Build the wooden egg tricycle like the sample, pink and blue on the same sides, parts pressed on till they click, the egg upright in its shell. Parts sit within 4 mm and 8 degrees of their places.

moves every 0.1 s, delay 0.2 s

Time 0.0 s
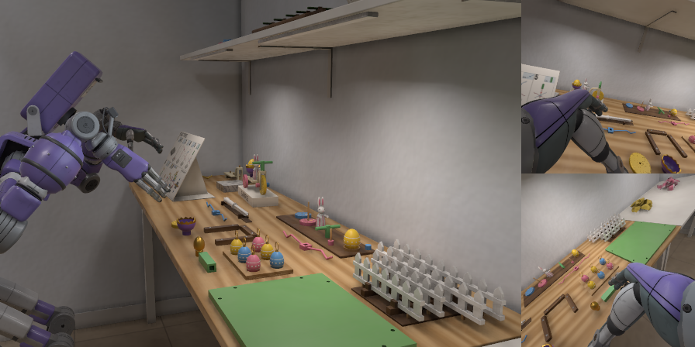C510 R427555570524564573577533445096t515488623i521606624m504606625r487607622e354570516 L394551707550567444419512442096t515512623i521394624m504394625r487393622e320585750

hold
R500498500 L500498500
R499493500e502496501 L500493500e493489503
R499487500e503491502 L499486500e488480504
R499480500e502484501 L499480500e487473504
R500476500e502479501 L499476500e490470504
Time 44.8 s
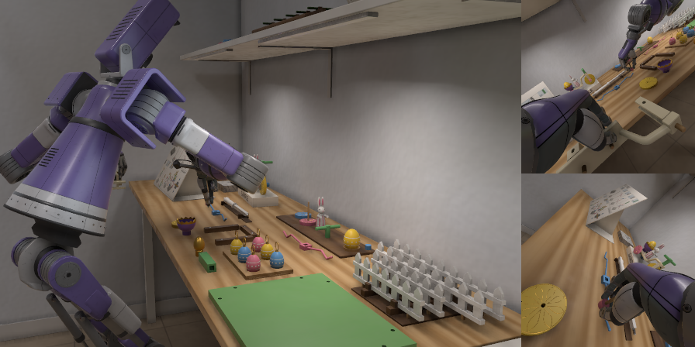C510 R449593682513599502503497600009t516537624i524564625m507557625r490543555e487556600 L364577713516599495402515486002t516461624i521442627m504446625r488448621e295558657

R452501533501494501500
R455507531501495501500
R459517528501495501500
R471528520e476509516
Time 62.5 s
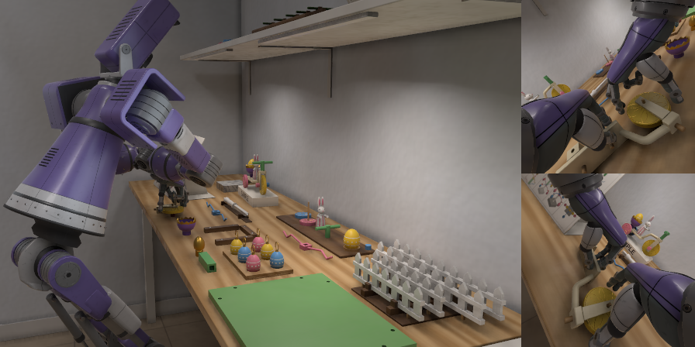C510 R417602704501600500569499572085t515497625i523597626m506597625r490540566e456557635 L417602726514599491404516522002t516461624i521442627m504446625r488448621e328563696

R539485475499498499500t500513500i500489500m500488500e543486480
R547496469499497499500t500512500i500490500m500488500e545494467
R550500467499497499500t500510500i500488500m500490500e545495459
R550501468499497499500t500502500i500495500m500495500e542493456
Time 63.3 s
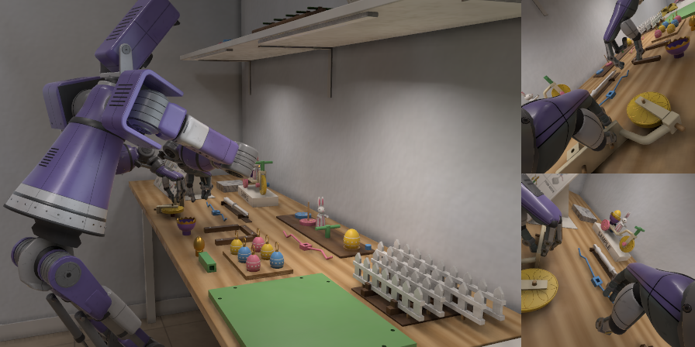C510 R447591684503600499564499577038t515519625i523573626m506572625r490540566e486548614 L417602726514599491404516522002t516461624i521442627m504446625r488448621e328563696

R549501467499498499500t500501500
R550500468499498499500r500500501
R549500468499497499500m500501500
R550500468499497499500
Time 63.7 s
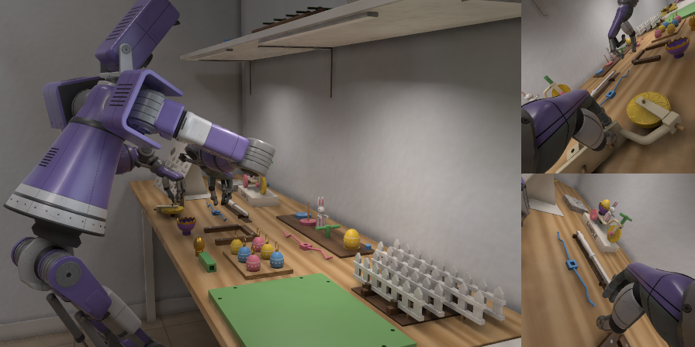C510 R468591670504600498561499579033t515523624i523570626m506570625r490540566e497542591 L417602726514599491404516522002t516461624i521442627m504446625r488448621e328563696

R549500468499497499500
R551501467499497499500
R549501468499497499500e497476455
R550500468499498499500e495476460
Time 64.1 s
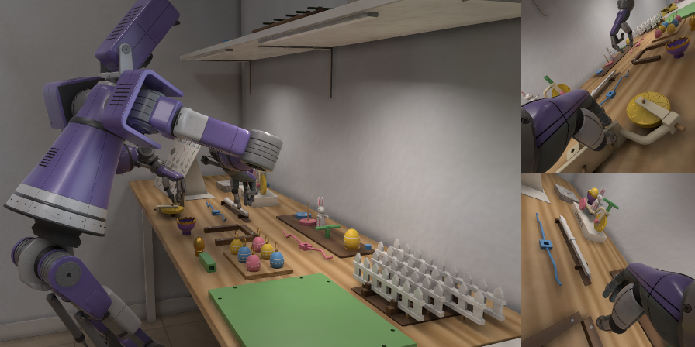C510 R490591655506600497557499582033t515523624i523571626m506571625r490540567e500532563 L417602726514599491404516522002t516461624i521442627m504446625r488448621e328563696

R550500468499498499500e493479464
R549500468499497500500e492482469
R550500467500497499500
R550500468500497499500
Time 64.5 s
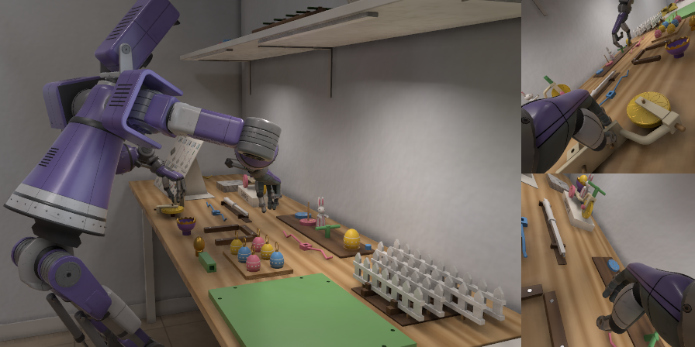C510 R508591644507600496554499584033t515523624i523571626m506571625r490540567e498525552 L417602726514599491404516522002t516461624i521442627m504446625r488448621e328563696

R550500467499497499500
R550500468499497499500
R549500468499497499500
R550500467499497498500
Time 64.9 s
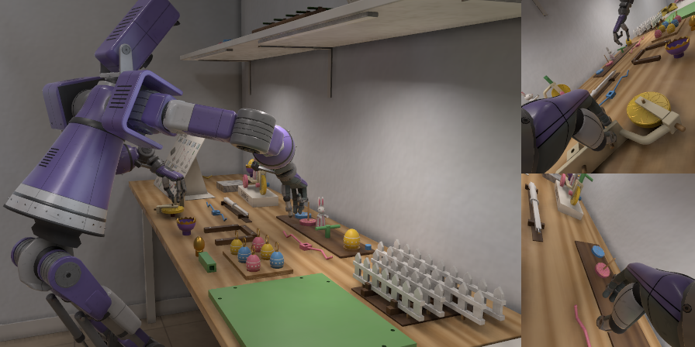C510 R529591630508600496550500586033t515523624i523571626m506571625r490540567e495520542 L417602726514599491404516522002t516461624i521442627m504446625r488448621e328564696

R550500467499497498500
R550501467499497499500
R549501469499497499500
R547501469499497499500
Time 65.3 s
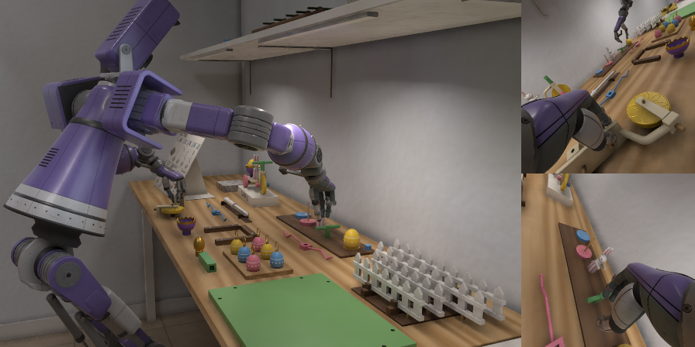C510 R549591616510599495547500588033t515523624i523571626m506571625r490540567e494518540 L417602726514599491404516522002t516461624i521442627m504446625r488448621e328564696

R545500471499497499500e507506518
R538500475500498499500
R530499482500498498500
R518501488
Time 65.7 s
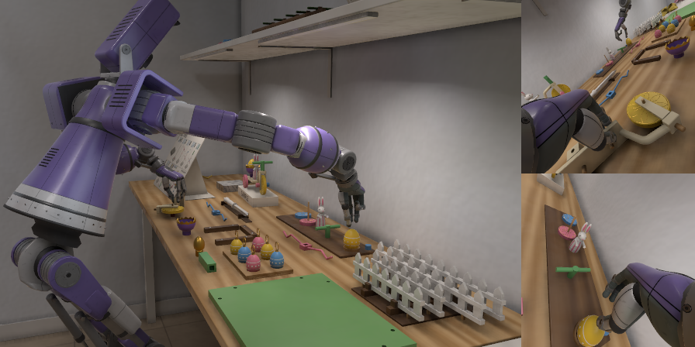C510 R568592604511599494544500590033t515523624i523571626m506571625r490540567e496521545 L417602726514599491404516522002t516461624i521442627m504446625r488448621e328563696

R508500494
hold
hold
hold
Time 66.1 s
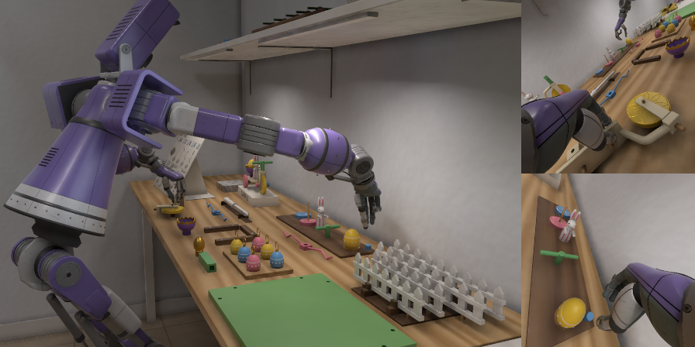C510 R577591598512599495542500591033t515523624i523571626m506571625r490540567e498524551 L417602726514599491404516522002t516461624i521442627m504446625r488448621e328563696

R500510500
R500520499499500500500
R500530499
R501533499
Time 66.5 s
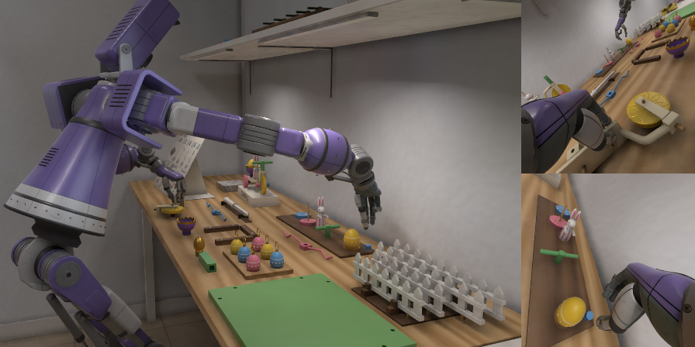C510 R577592598512599495542500591033t515523624i523571626m506571625r490540567e498524551 L417602726514599491404516522002t516461624i521442627m504446625r488448621e328563696

R502530499
R502524499
R501512499
hold
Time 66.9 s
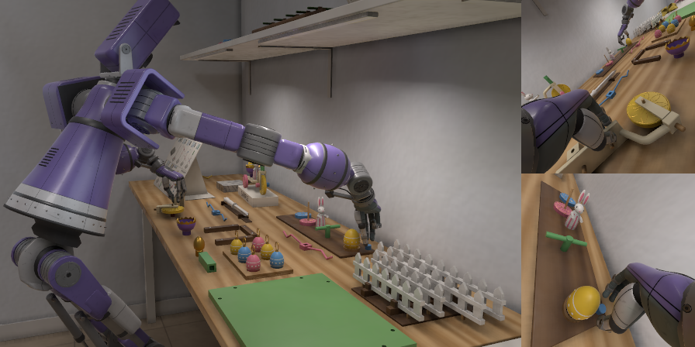C510 R577605598512599494542500591033t515523624i523571626m506571625r490540567e499531557 L417602726514599491404516522002t516461624i521442627m504446625r488448621e328563696

R500501499
hold
hold
Rt500503500i500496500m500498500
Rt500505500i500494500m500495500
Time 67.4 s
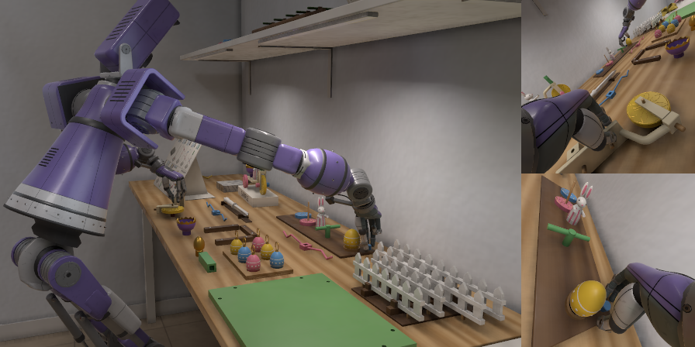C510 R578608597512599494542500591033t515523624i523571626m506571625r490540567e498533559 L417602726514599491404516522002t516461624i521442627m504446625r488448621e328563696

Rt500505500i500494500
R500501500t500505500i500493499m500495500
Rt500505500i500493499m500495500
Rt500504500i500494500m500495500
Rt500504500i500495500m500495500
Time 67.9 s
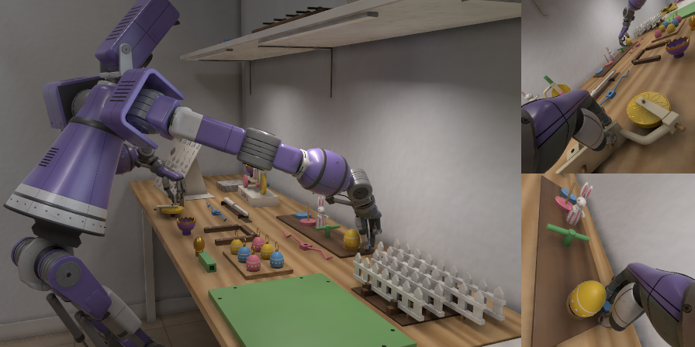C510 R578608597512599494542500591023t515528624i524565626m506566625r490540567e498533559 L417602726514599491404516522002t516461624i521442627m504446625r488448621e328563696

Rt500504500i500495500m500495500
Rt499500500i500494500m500495500
Rt500503499i500498499m500499499r500500499
Rt501509497i499498498m500498498r500500498
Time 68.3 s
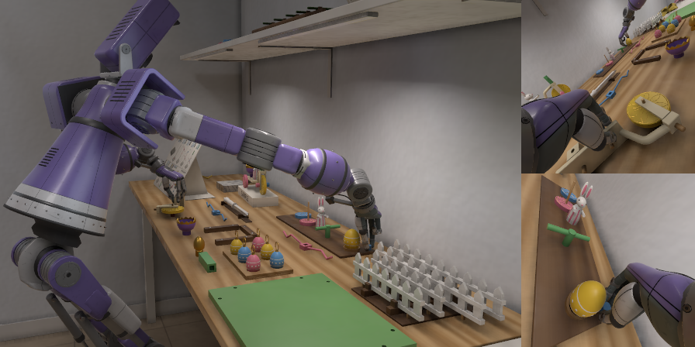C510 R578608597512599494542500591013t515532625i524558626m506560626r490540567e498533559 L417602726514599491404516522002t516461624i521442627m504446625r488448621e328563696

Rt502513496i499497498m500497498r500500497
Rt501511497r500500497
Rr500500497
Rm499495498r500500497
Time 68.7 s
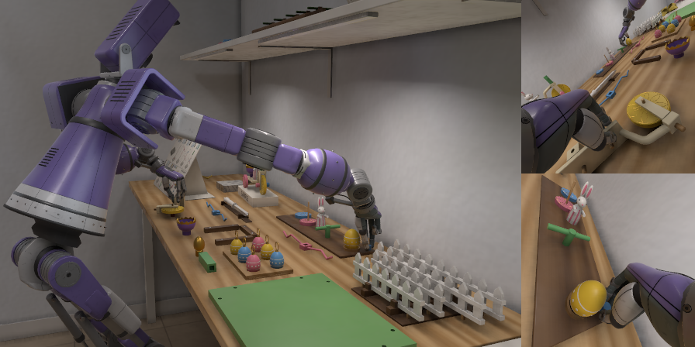C510 R578608597512599494542500591011t515533624i524558625m507560625r490540565e498533559 L417602726514599491404516522002t516461624i521442627m504446625r488448621e328563696

Rr500500497
hold
Rr500501497
hold
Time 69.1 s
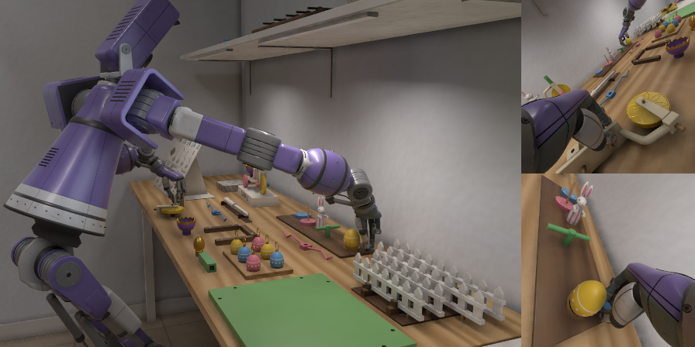C510 R578608597512599494542500591011t515534624i524558625m506560625r490540561e498533559 L417602726514599491404516522002t516461624i521442627m504446625r488448621e328563696

hold
R501501500r500501498
hold
hold
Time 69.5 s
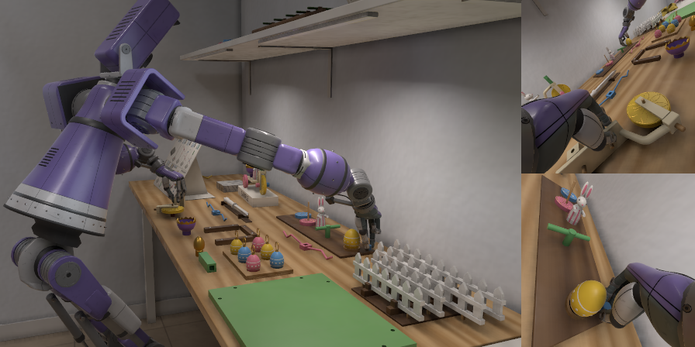C510 R578608597512599494542500591010t515534624i524558625m506560625r490541558e498533559 L417602726514599491404516522002t516461624i521442627m504446625r488448621e328563696

hold
R500490500
R500478500
R500467500
